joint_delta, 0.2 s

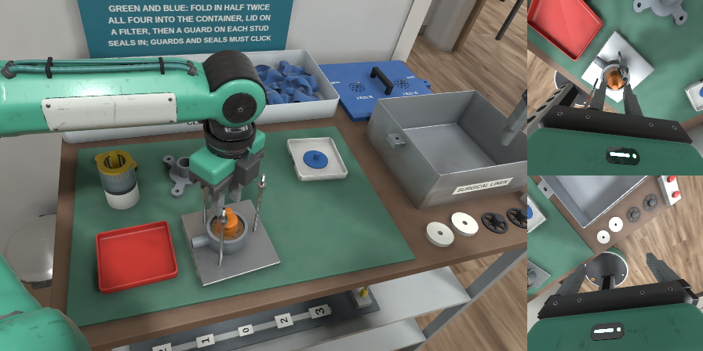R joints 107 44 -87 100 -75 102 -122, 571 -220 259, 0 0 -100, 0 -100 0, 110. L joints 100 58 -96 125 96 -89 -53, 462 245 121, -1 -1 -100, 87 -50 0, 30. Torso joints 588. Base. Camera 77 190 591, 70 1 -72, 13 -98 12

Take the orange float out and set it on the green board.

L494501483505477519504500 B500500500
